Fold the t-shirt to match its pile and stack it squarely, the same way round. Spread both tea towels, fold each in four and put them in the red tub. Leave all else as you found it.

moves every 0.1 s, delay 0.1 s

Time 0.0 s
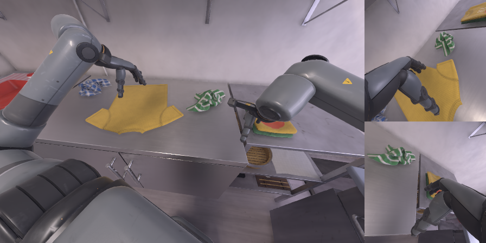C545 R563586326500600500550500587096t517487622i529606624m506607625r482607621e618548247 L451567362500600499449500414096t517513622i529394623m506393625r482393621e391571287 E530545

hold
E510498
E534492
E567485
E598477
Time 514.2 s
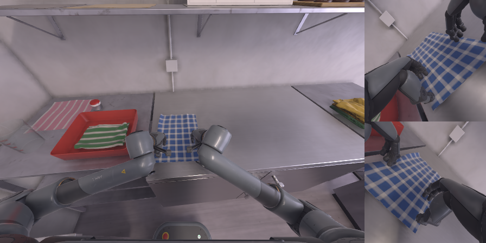C546 R520628331500600499478501598050t517514624i527580625m506580625r484581621e594614259 L478629327500600499486499401050t517486624i527420625m506420624r484420621e395599261 E500546

R498505495499501500500 L500504500500498500500
R498505496499501499500 L500505499499499500500
R499504498
R500502500500501500500 L500501500
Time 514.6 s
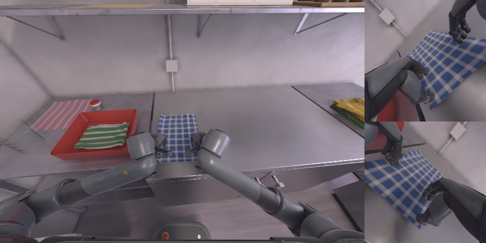C546 R520631329500600498480502598050t517514624i527580625m506580625r484581621e594615257 L478631327500600498489498401050t517486624i527420625m506420624r484420621e396600261 E500546

R500500500
hold
hold
R500501500 L500501500
R500504501 L500503501
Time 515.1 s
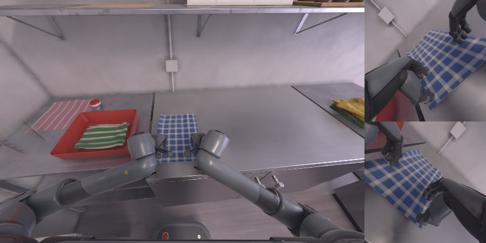C546 R520631329500600498481502598050t517514624i527580625m506580625r484581621e593615257 L478631327500600498489498401050t517486624i527420625m506420624r484420621e396600261 E500546

R500506501e503498501 L500505501
R500506501 L500506501
R500507501 L500507501
R500507501 L499507501
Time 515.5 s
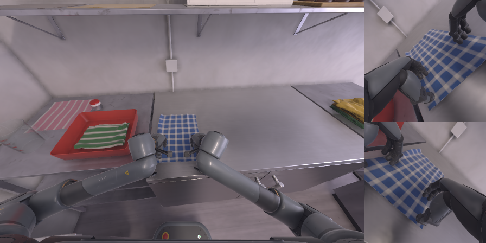C546 R520633329500600498481502598050t517514624i527580625m506580625r484581621e594615257 L478632328500600498489498401050t517486624i527420625m506420624r484420621e396601261 E500546

R500507500 L499506500
R500506500 L500506500
R500505500 L500505500
R501504500 L500504500
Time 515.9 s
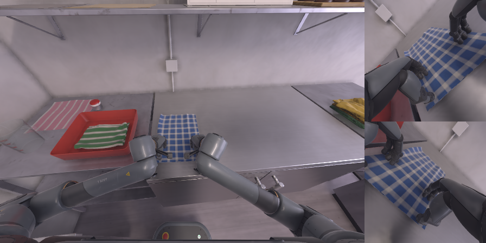C546 R520636329500600498481502598050t517514624i527580625m506580625r484581621e594615256 L478636328500600498489498401050t517486624i527420625m506420624r484420621e396601260 E500546

R501504500
hold
L500504500t500501500
hold
Rt500501500i500499500r500499500 Lt500499500i500501500m500501501r500501500
R500504501t500505500i500495500m500496500r500495500 Lt500495500i500505500m500505500r500505500
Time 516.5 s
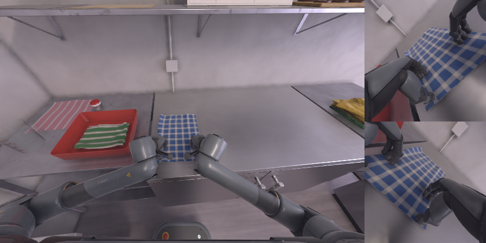C546 R520636330500600499481501598050t517514624i527580625m506580624r484581621e595615256 L478636328500600499489499401050t517486624i527420625m506420624r484420621e396601260 E500546

L500504501
R501504501i500495500m500496500r500495500 Li500505500m500505500r500505500
R501504502t500504500i500495500m500496500r500495500 L500504502t500496500i500505500m500505500r500505500
Rt500504500m500496500r500495500 Lt500496500i500505500m500505500r500505500
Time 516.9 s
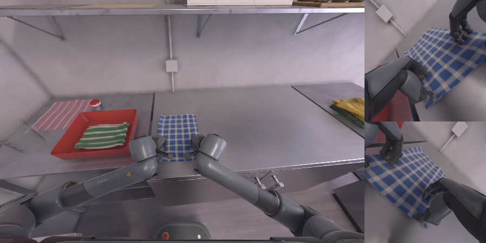C546 R520636330500600499481501598042t517518624i526576625m506576624r485575621e595615256 L478636329500600499489499401042t517483624i526424625m506425624r485425621e396601260 E500546

R500504502t500504500i500495500m500496501r500495500 L499504502t500496500i500505500m500505500r500505500
Rt500504500i500495500m500496501r500495500 Lt500496500i500505500m500505500r500505500e499498502
R501504502t500505500m500496500r500495500 L499504502t500495500i500505500m500505500r500505500
Rt500505500i500495500m500495500r500495500 Lt500495500i500505500m500505500r500505500
